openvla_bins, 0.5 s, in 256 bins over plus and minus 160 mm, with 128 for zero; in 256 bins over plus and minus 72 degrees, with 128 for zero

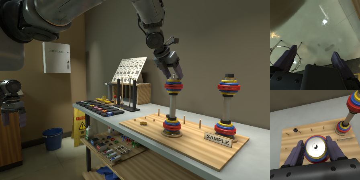R 186 -68 697, 52 67 54, 65 10 -75, 57. L -660 186 808, -1 99 12, 99 3 -15, 94. Base. Camera 309, 1 -99 -12

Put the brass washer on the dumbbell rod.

116 122 121 128 128 128 158 128 128 128 128 128 128 255 128 128 128
